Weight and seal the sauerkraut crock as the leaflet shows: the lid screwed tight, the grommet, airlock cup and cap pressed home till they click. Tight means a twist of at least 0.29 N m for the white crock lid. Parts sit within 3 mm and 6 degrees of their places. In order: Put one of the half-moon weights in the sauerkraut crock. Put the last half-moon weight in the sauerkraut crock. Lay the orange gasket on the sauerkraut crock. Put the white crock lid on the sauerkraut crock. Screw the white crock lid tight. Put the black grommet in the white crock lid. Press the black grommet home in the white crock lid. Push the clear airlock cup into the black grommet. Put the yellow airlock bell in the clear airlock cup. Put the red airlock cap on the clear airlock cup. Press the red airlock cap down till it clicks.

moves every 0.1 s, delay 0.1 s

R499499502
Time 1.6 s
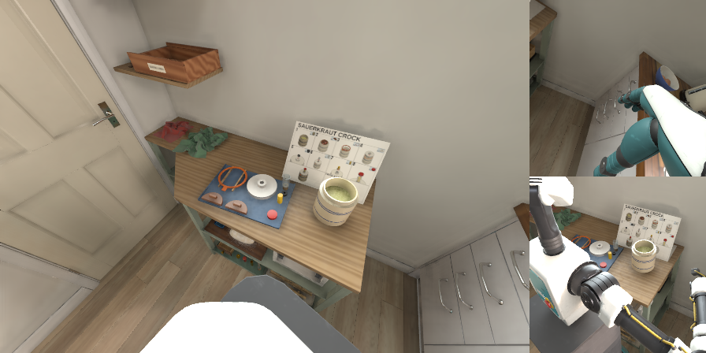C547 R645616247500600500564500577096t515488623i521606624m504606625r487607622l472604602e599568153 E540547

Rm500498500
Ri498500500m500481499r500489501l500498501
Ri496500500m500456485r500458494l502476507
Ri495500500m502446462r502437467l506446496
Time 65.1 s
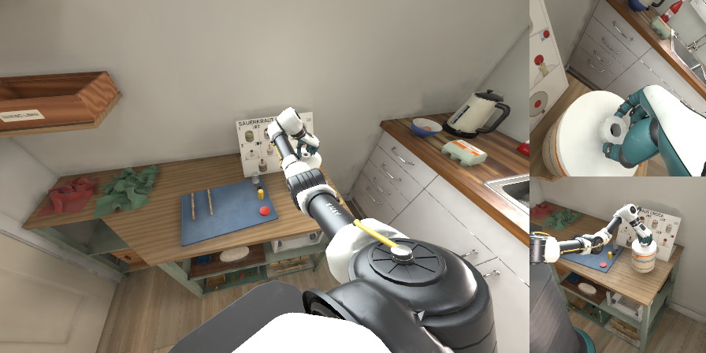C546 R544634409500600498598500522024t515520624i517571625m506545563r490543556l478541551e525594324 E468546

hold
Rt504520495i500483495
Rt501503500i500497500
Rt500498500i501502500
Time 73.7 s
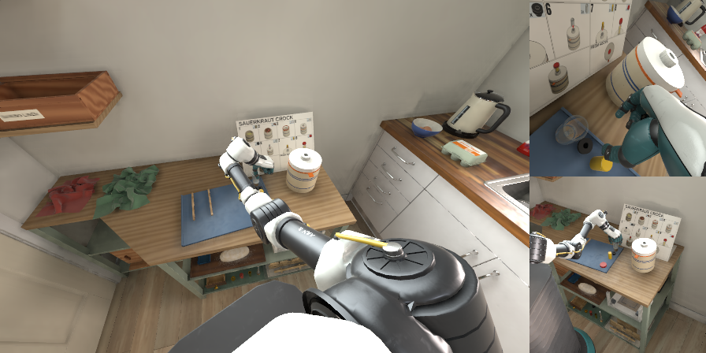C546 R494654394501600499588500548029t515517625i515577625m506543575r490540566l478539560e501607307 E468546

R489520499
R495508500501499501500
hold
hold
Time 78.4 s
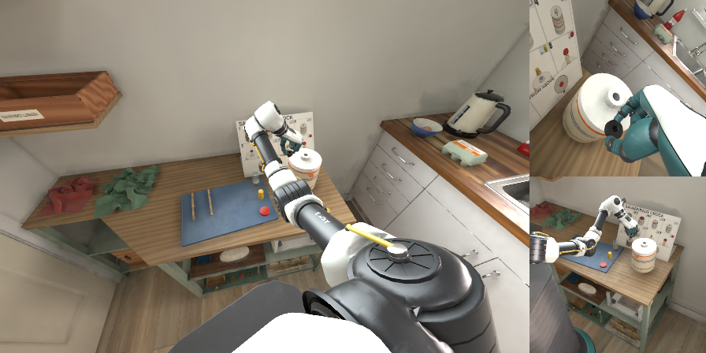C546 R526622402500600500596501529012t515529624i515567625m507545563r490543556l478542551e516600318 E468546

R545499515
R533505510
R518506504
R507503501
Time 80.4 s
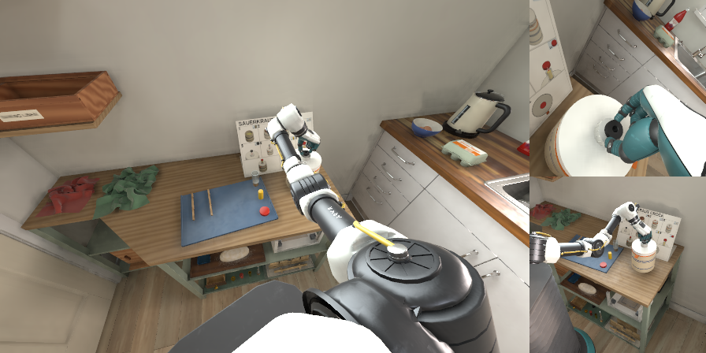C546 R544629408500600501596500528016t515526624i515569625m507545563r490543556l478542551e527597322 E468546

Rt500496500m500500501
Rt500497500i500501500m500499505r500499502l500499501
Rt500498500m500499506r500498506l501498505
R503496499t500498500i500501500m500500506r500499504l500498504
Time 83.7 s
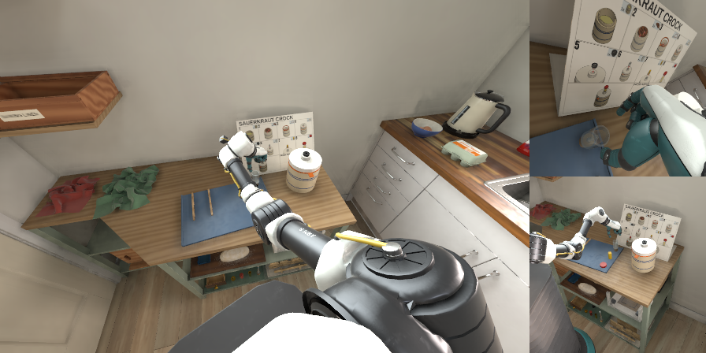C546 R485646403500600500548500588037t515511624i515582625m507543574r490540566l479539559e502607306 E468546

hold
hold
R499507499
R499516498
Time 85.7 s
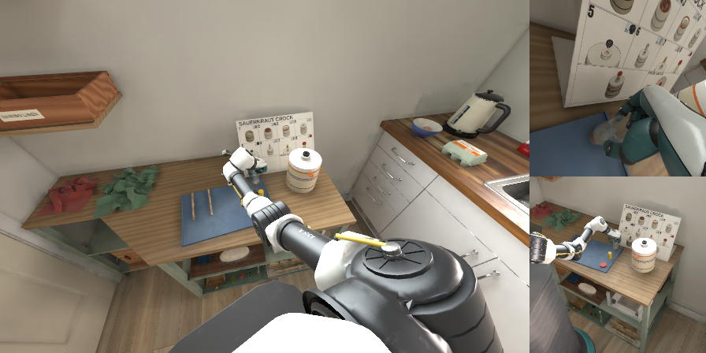C546 R485662403501600501549499587020t515522625i515571626m507543574r490540566l479539559e502608306 E468546

Rt503525492i504473491l501500497
Rm500500497r500500497
Rt502527492i504473491m500500497r500500497l501501498
Rm500500497l501501498
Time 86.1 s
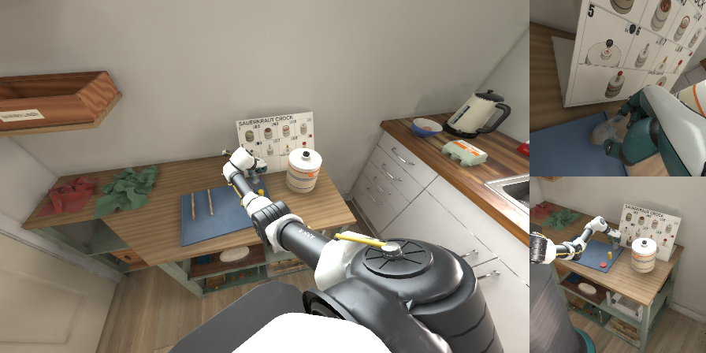C546 R485662403501600500549499587018t515523624i516569625m507544570r490540562l479539556e502608306 E468546

Rm500500497r500500497l500500498
Rt503528491m500500497l500500498
Rm500500497r500501497l500500498
R500492498
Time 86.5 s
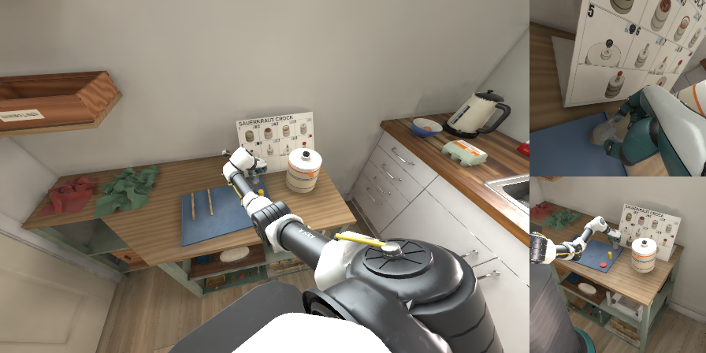C546 R485662403501600501549499587018t515523624i517569625m507544566r490540559l479540553e502608306 E468546

R500480498i503473490m500501497l500501498
R502467499
R506459500500501500500t504527491r499501499
R516453502500503500500
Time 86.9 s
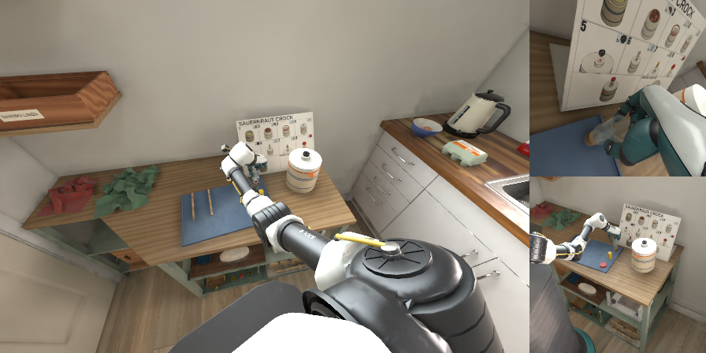C546 R485654403501600501549499587019t515523624i517569625m507545563r490541557l479541551e502609305 E468546

R529447503499505500500
R540445505499506500500r500502499l500501500
R546445505500507500500
R549448505500507500500
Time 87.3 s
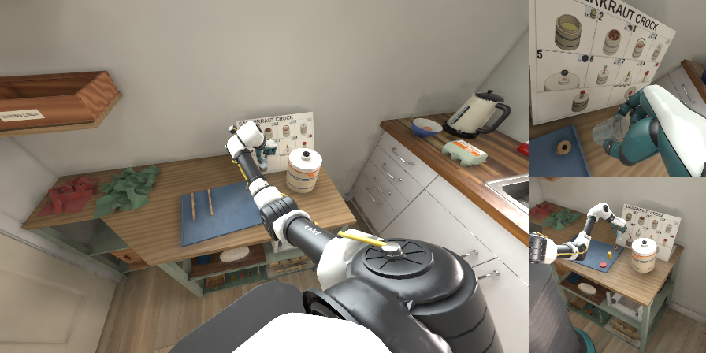C546 R498634405500600500555500584019t516524624i517569625m507545563r490542556l478541551e507607309 E468546

R551449504500506500500
R554453504500506500500
R556458503500506500500
R558467503500506500500
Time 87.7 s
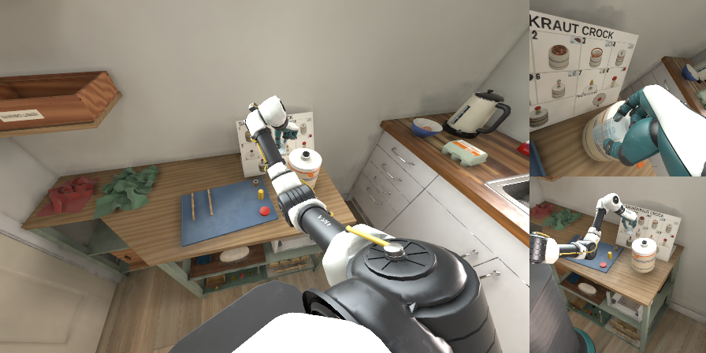C546 R519615407500600501562500578019t516524624i517569625m507545563r490543556l478542551e519603316 E468546

R558480502500506500500
R550493501500506499500
R538502499500505499500
R521504499
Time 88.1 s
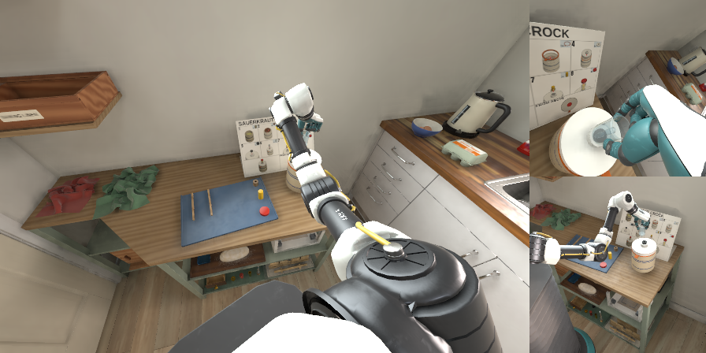C546 R540609408500600500568500573019t516524624i517569625m507545563r490543556l478542551e534599320 E468546

R508502499
hold
R499498498
hold
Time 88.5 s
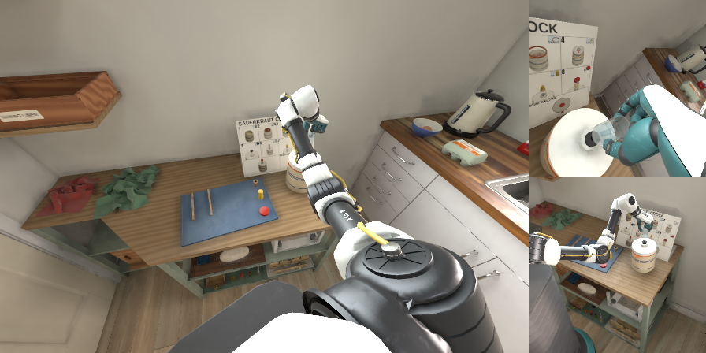C546 R544610409500600501569499572019t516524624i517569625m507545563r490543556l478542551e539600320 E468546

hold
R500501498499500500500
R499503498
R499504498499500499500
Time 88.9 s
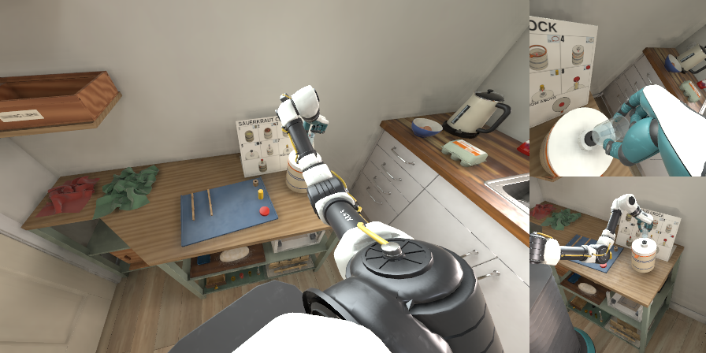C546 R544611408500600500569500572019t516524624i517569625m507545563r490543556l478542551e539600320 E468546

R499504498
R500504498t504527491
R500504498
R500504498
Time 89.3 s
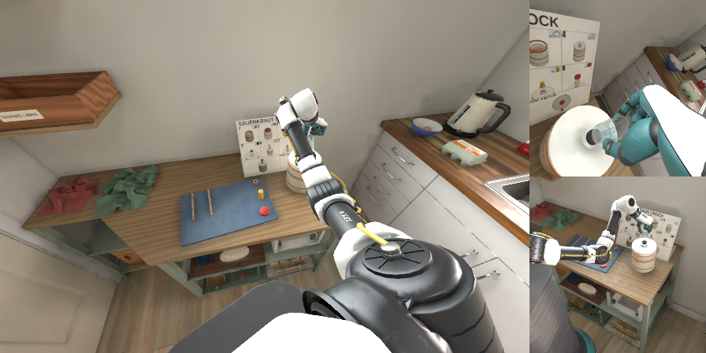C546 R544613408501600499569500572019t517524624i517569625m507545563r490543556l478542551e539600319 E468546

R499505498
R499504499
R500504499
R500504498
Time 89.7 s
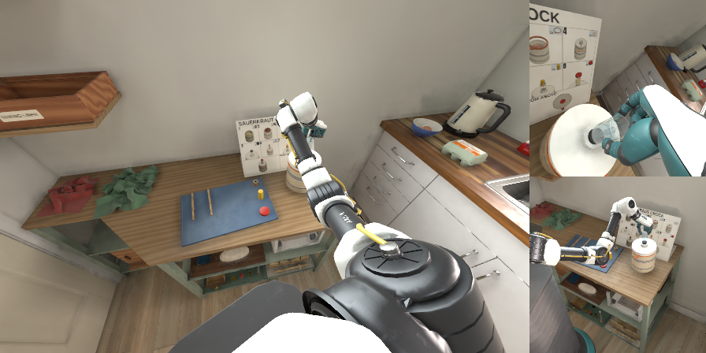C546 R544616408501600499569500572019t518524624i517569625m507545563r490543556l478542551e539601318 E468546

R500504498
R499504498
R499504499
R500505498
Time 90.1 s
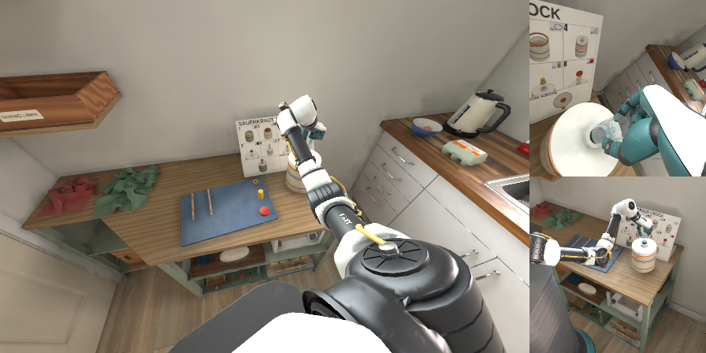C546 R544618408501600499569500572019t518524624i517569625m507545563r490543556l478542551e539602318 E468546

R500504498
R500504498t501527491
R499504499
R500505499
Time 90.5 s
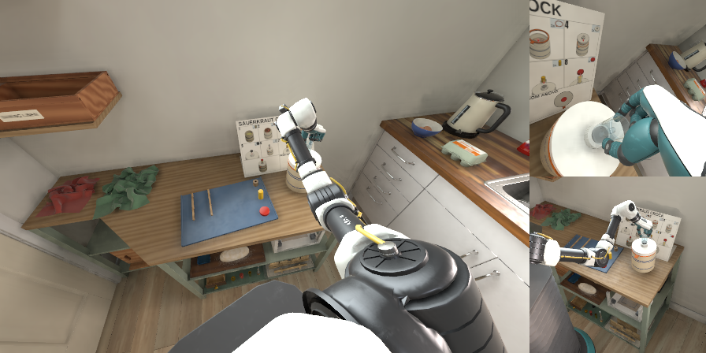C546 R544620408501600499569500572019t518524624i517569625m507545563r490543556l478542551e540603317 E468546

R500505499
R500498499
hold
hold
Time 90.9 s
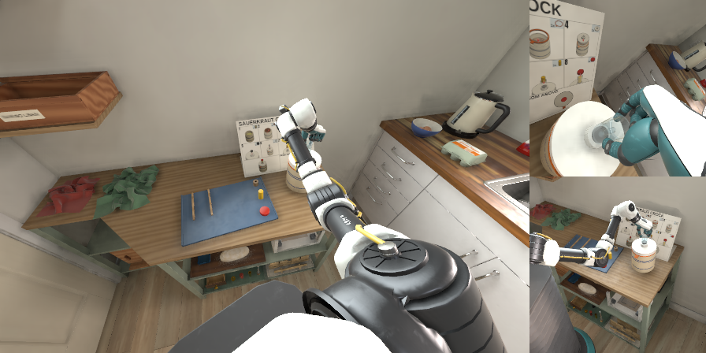C546 R544620409501600499569500572019t518523624i516569625m507545563r490543556l478542551e540603317 E468546

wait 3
R499499498t500515497i501485496
Rt500501500i500498500
Rt500498500i500502500
Rt500496500i500504500
Rt499491500i500509500m500499502r500499502l500499501
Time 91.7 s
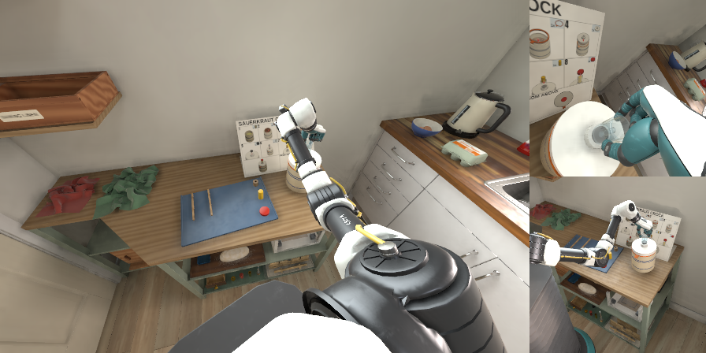C546 R544620408501600499569500572022t518521624i516571625m507545563r490543556l478542551e539603317 E468546

Ri500511500m500499506r500497503l501498503
Rt498495500i499506500m500498507r500498506l501498505
Rm500500506r500500504l500500504
R500492499m499500505r500500503l500500503
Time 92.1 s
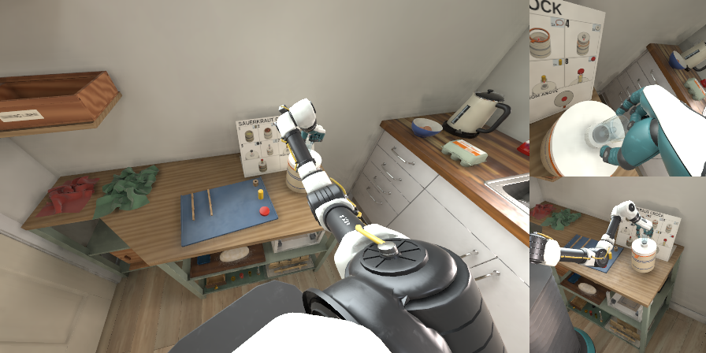C546 R544620408501600499569500572034t516513624i515581625m507543569r490541561l479540555e539603317 E468546

R500481499r500500502
R498470498500499500500t499506500i500495500m500500503r500499504l501499503
R495464498500495500500t499505500
R486465496500488500500t500502500i500498500
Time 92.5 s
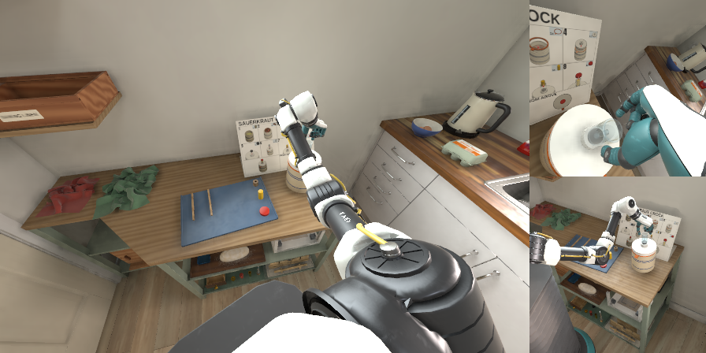C546 R544613408501600499568500573030t515516624i515578625m506543574r490540565l479539558e539601319 E468546

R471474492501478500500t501510499i501490499m500500498r500500499l500500499
R456490487501469500500t500502500i500496500m500501500r500501500l500500501
R449510483500466500500t500510498i501490498m500500498r500500498l500500499
R447526480499466500500t499497500i499505500m500500501r500500501l500500501
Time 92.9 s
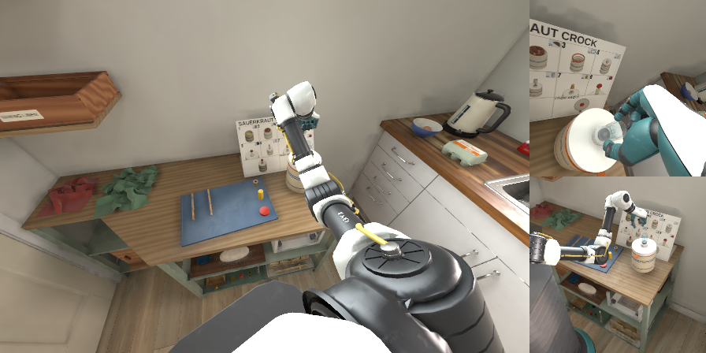C546 R531606405502600500541499591021t515522624i515571625m506543574r490540565l479539559e537601319 E468546

R449538479499469501500
R454545478499471501500t500494501i499506501
R459548476500473501500
R461550474500474501500
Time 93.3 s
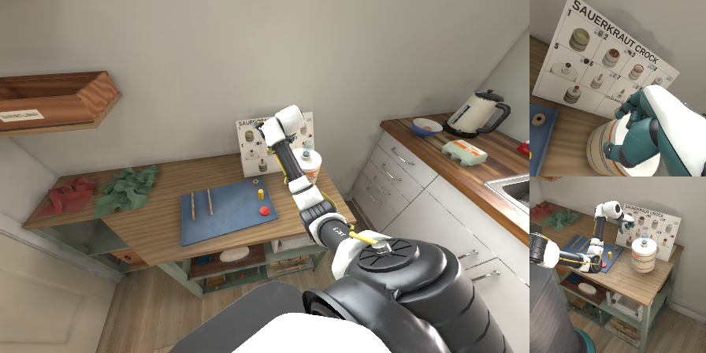C546 R512621397502600500499500600025t515519624i515575625m506543574r490540566l478539560e535612309 E468546

R463552473500474501500
R466551474500476501500
R470549475500478501500
R476543478500481501500
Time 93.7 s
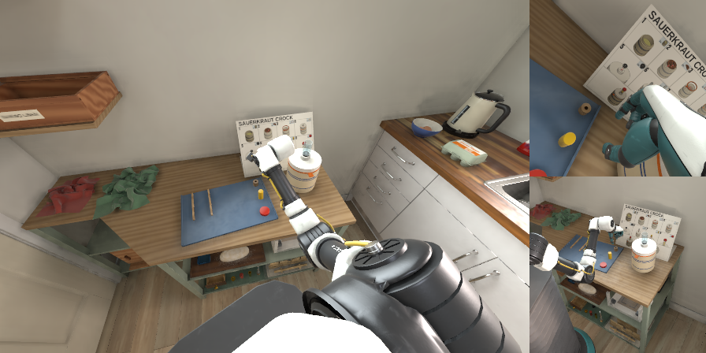C546 R497643387501600500465500594026t515518624i515575625m506543574r490540566l478539560e533622297 E468546

R484531484500486501500
R490519489500491501500
hold
R499501497500499500500
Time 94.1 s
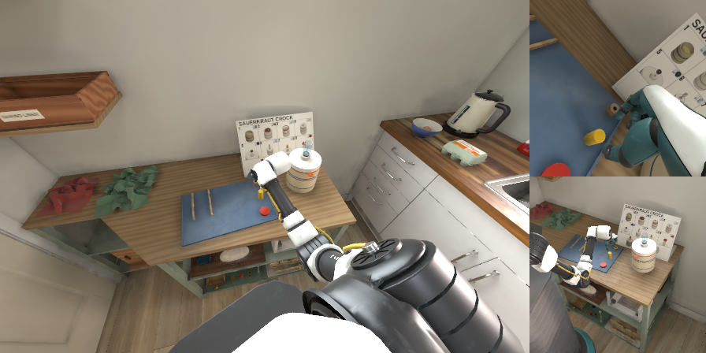C546 R491655382500600500449500586026t515518624i515575625m506543574r490540566l478539560e532626290 E468546

R500498499
hold
R499499499
R500506499
R500514499
R500520498
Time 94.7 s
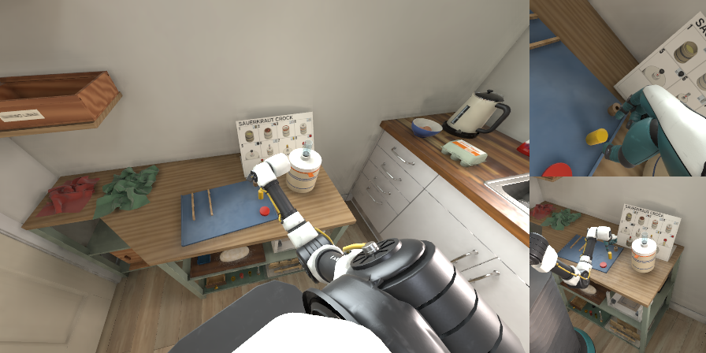C546 R491657382500600500448500586026t515518624i515575625m506543574r490540566l478539560e532626290 E468546

R499519499
R500517499
R500514499
R500509498
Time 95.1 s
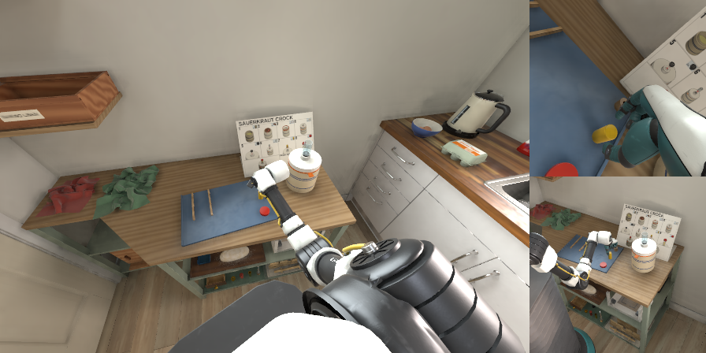C546 R491665382500600500449500586026t515518624i515575625m506543574r490540566l478539560e532627288 E468546

hold
hold
R499498499500499500500t500505500i500495500
hold
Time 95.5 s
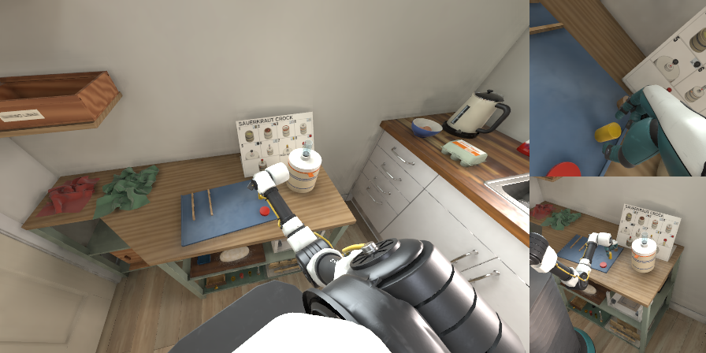C546 R491667382500600500448500586026t515519624i515575625m506543574r490540566l478539560e532627287 E468546

Rt500505500i500495500
Rt500504500i500495500
R500498499t500504500i500495500
Rt500504500i500495500
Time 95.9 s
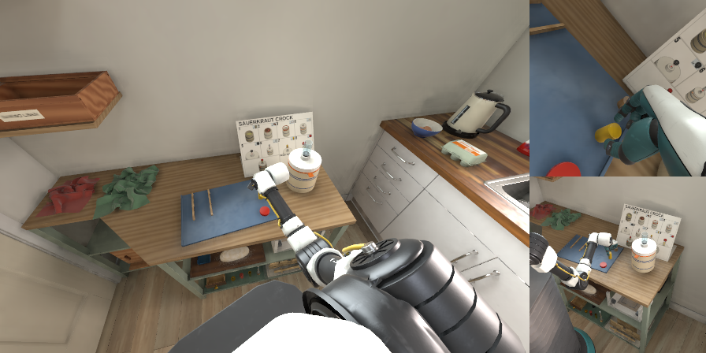C546 R491667382500600500448500585016t515525624i515568625m506543574r490540566l478539560e532627287 E468546

Rt500504500i501495500
Rt500504500i501495500
Rt500501499i500498499
Rt500505499i500494498m500500498r500500498l500500498
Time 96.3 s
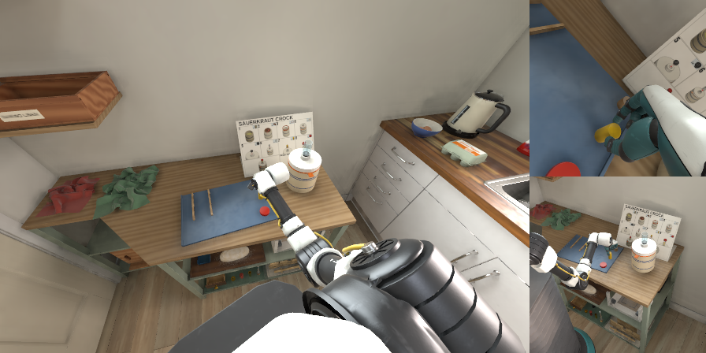C546 R491667382500600500448500585012t515528625i516564626m506543574r490540566l478539560e532627287 E468546

Rm500500497r500500497l501500497
Rt500506499m500500497r500500497
Rm500500497r500500497l501501497
Rm500500497r500500497
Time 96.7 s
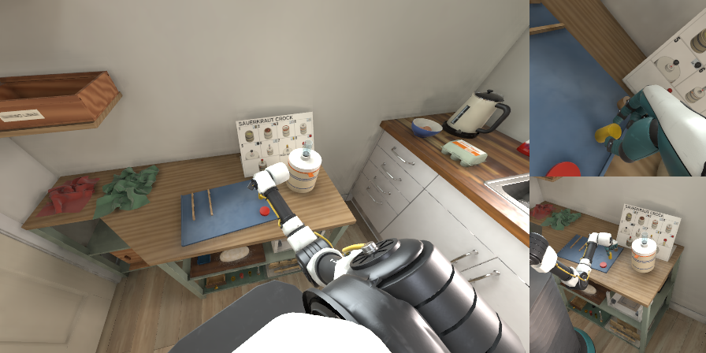C546 R491667382500600500448500585011t515528624i515563625m507543571r490540563l479539557e532627287 E468546

Rm500500497l500501498
hold
R500493499m500501498r500501498l500501499
R500482499
R502468501
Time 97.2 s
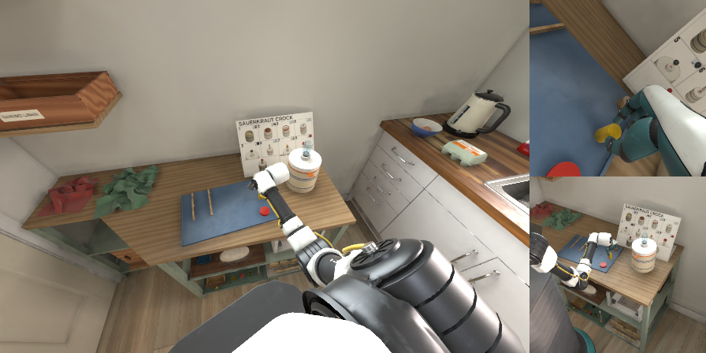C546 R491666381500600499448500585011t515528624i515563625m507544568r490541560l479540554e532627287 E468546

R505457504500501500500
R511450509500502500500
R517443515500503500500
R523440518500503500500
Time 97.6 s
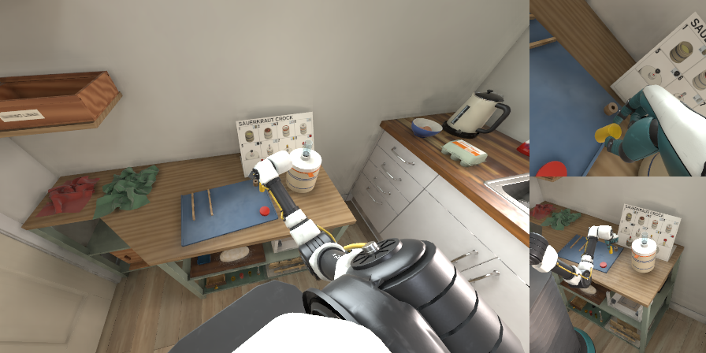C546 R493651384500600500449500586012t515528624i515563625m507545567r490541559l479541554e535625292 E468546

R527439519500503500500
R530439519500504500500
R531440519500505500500
R532443518500505500500
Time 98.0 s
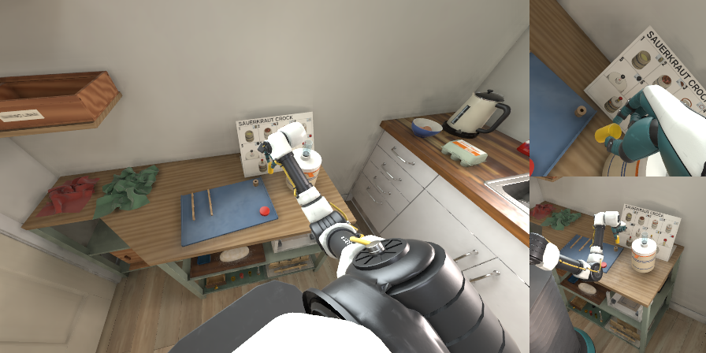C546 R504627391500600500453500588012t515528624i515563625m507545567r490541559l479541554e543615305 E468546

R535444518500505500500
R540447518500506500500
R545452518500507500500
R549463518501507500500
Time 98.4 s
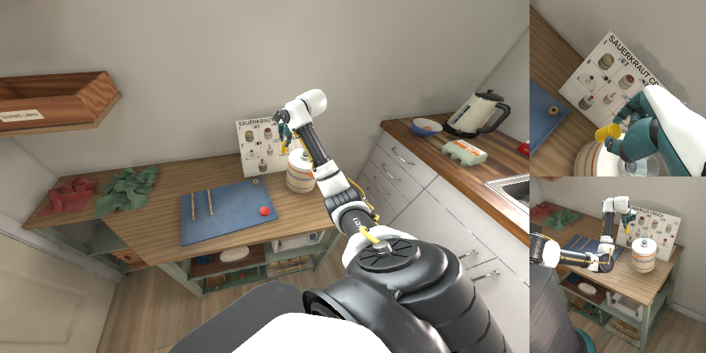C546 R518606399500600500460500592012t515528624i515563625m507545567r490541559l479541554e552602315 E468546

R550480518501507500500
R546495516500507500500
R534504512500505499500
R519506506500503499500
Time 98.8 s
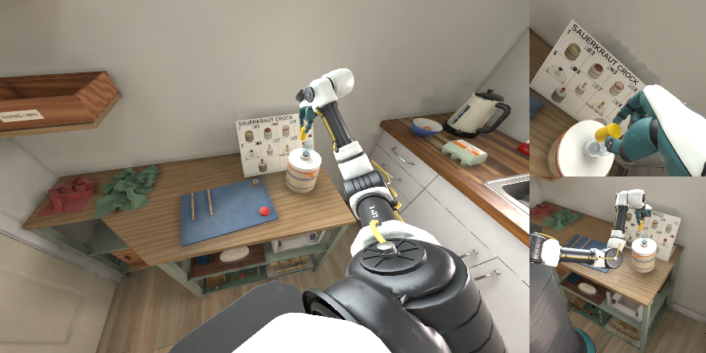C546 R538597407499600500469500595012t515528624i515563625m507545567r490541559l479541554e563591318 E468546

R508503502
hold
hold
hold
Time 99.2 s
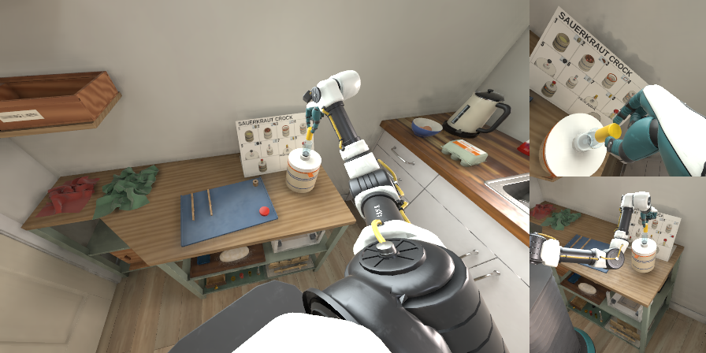C546 R543599409500600500472500596012t515528624i515563625m507545567r490541559l479541554e565590318 E468546

hold
R500506498499500500500
R500514497498500500500
R499520497498500501500
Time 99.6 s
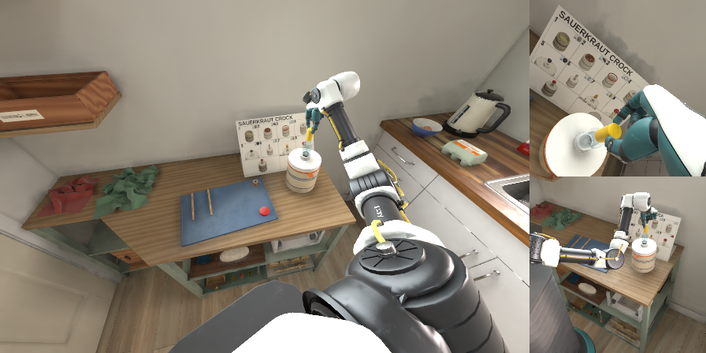C546 R543601409500600499472501596012t515528624i515563625m507545567r490541559l479541554e565590318 E468546

R499521498t501506498m500500499
R500518499
R500514498
R499510498
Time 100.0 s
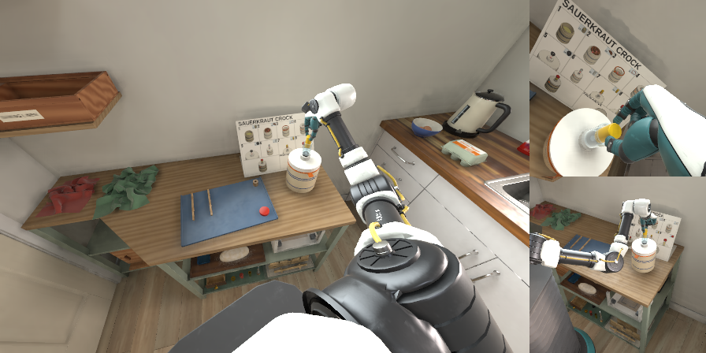C546 R543609409499600498472502596011t516528624i515564625m507545566r490541559l479541554e566593315 E468546

R499508498
hold
hold
hold
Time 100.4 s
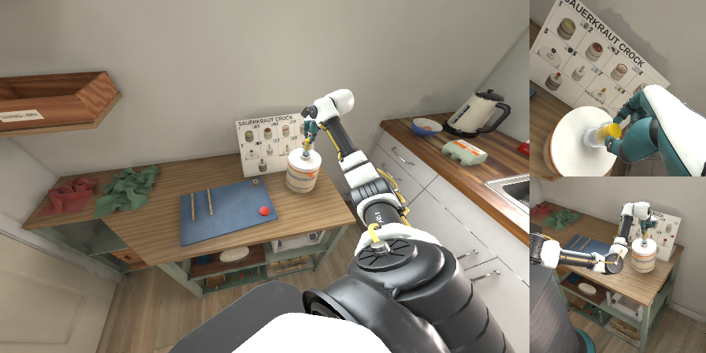C546 R543612409499600498472502596011t516528624i515564625m507545566r490541559l479541554e567594314 E468546

R500498499
hold
R500498499
R500498499t500504499i500496499
Rt500501500i500499500
Rt500499500i500501500
Rt500497500i500503500
Rt500495500i500505500
hold
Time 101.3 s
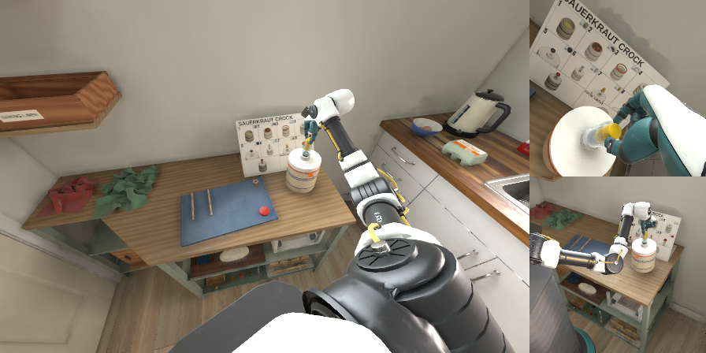C546 R544612409499600498472502596014t515526624i515565625m507545566r490541559l479541554e567594314 E468546

Rt500498500i500504500m500500502r500500502l500499502
Rr500499504l500499504
R500497499t500495500i500506500m500500506r500499504l500499504
R500490499r500500504l500499503
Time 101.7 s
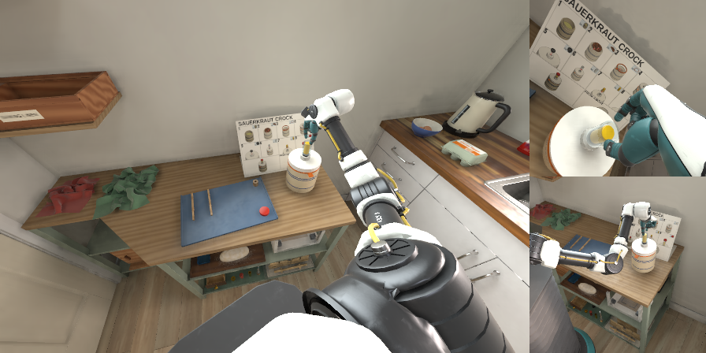C546 R544612409499600498472502596020t515523624i515571625m507544568r490541561l479540556e567594314 E468546

R499484498i500504500m499499505r500500502
R499486498r500500502
Rl501500501
hold
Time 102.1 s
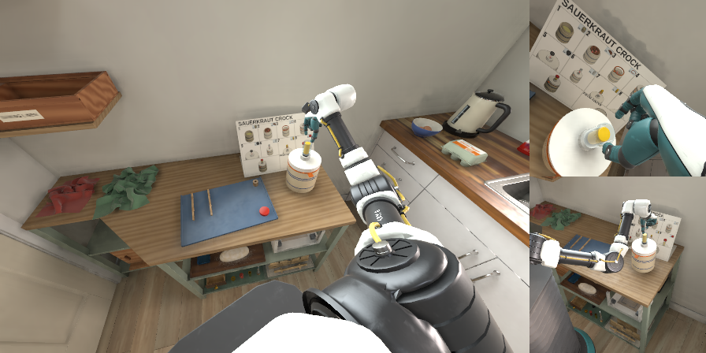C546 R544608409499600498472502596027t515518624i515576625m506543574r490540565l478539559e566593315 E468546

hold
R496491497500498499500t500494501i500506500
R490486495500494499500t500491501i500508500
R475493488501485500500
R463510480501478500500t500496500
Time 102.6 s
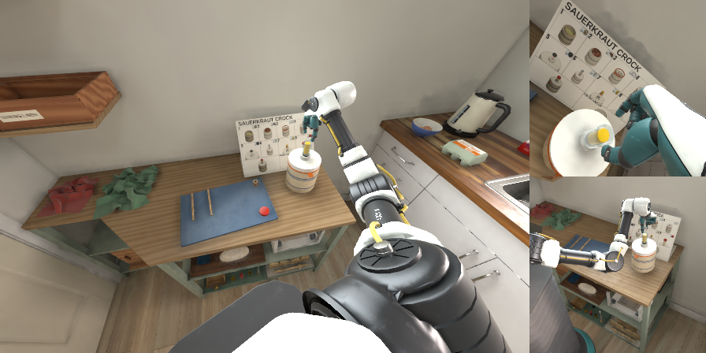C546 R542606408500600498468502595035t515513625i515581626m506543574r490540566l479539560e565592316 E468546

R457526473500475500500
R457534470500476500500
R460539469499478500500
R463541468500480500500
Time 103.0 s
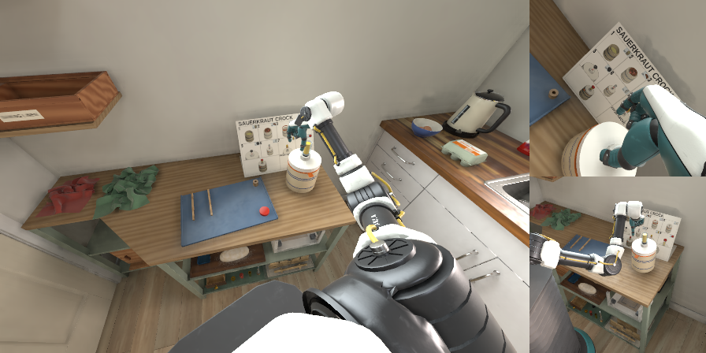C546 R527615399501600498440502580040t515509625i515584625m506543574r490540566l479539560e565598312 E468546

R466542466500481501500
R467544464500481501500
R470543464500482501500
R472543463500483501500
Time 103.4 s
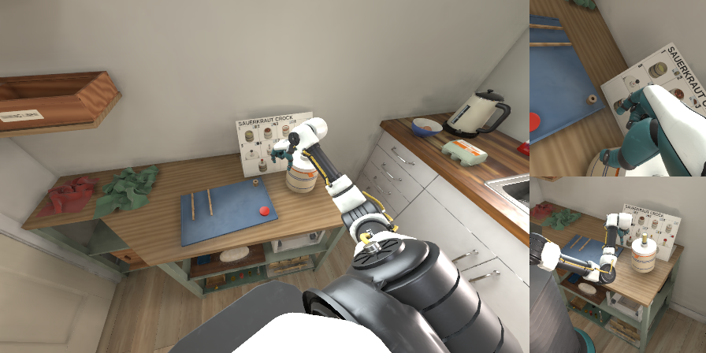C546 R512632386501600499421502561040t515509625i515584625m506543574r490540566l479539560e562609304 E468546

R474544461500483500500
R475544461500483500500
R478542464500484501500
R481537468500486501500
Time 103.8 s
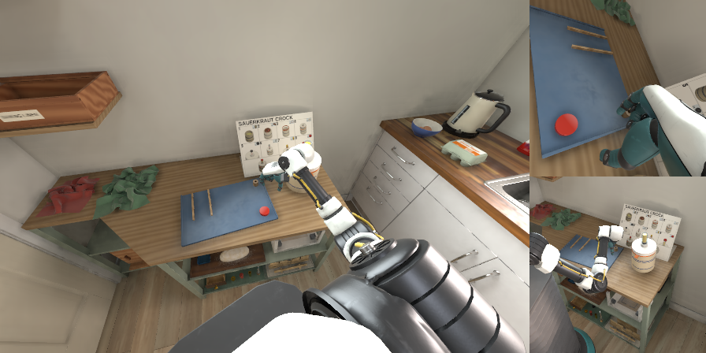C546 R502651371501600499408501540040t515509625i515584625m506543574r490540566l479539560e557619294 E468546

R487529475500490500500
R491519483500493500500
R495509491500496500500
hold
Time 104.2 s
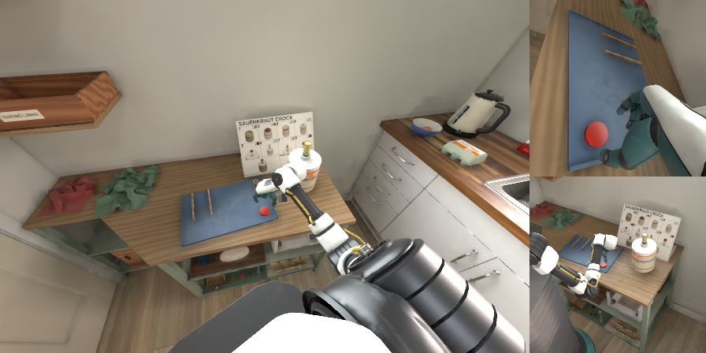C546 R496663361501600500403501525040t515509625i515584625m506543574r490540566l479539560e553625286 E468546

hold
hold
R500508499
R500517499
R500521499500500501500
